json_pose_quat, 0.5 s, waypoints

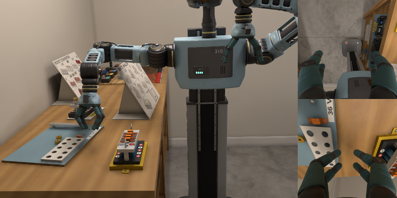R 390 -496 954, 30 -2 -96, 7 100 0, 28, tips 19 -22 131, 19 22 131, -19 22 131, -19 -22 131. L 308 101 1187, 0 0 -100, 0 -100 0, 112, tips 19 66 131, 19 -66 131, -19 -66 131, -19 66 131. Base. Camera 1532 -133 1390, -96 -10 -28, -9 99 -5
{"right": {"position": [0.390, -0.496, 0.954], "rotation": [0.150, 0.035, 0.988, -0.003], "gripper": 0.028, "thumb": [0.019, -0.022, 0.131], "index": [0.019, 0.022, 0.131], "middle": [-0.019, 0.022, 0.131], "ring": [-0.019, -0.022, 0.131]}, "left": {"position": [0.308, 0.101, 1.187], "rotation": [0.000, -1.000, 0.000, 0.001], "gripper": 0.112, "thumb": [0.019, 0.066, 0.131], "index": [0.019, -0.066, 0.131], "middle": [-0.019, -0.066, 0.131], "ring": [-0.019, 0.066, 0.131]}, "base": [0.000, 0.000, 0.000]}

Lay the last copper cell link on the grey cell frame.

{"right": {"position": [0.330, -0.574, 0.909], "rotation": [0.146, 0.052, 0.988, -0.010], "index": [0.019, 0.023, 0.131]}, "left": {"rotation": [0.001, -1.000, 0.000, 0.002]}}
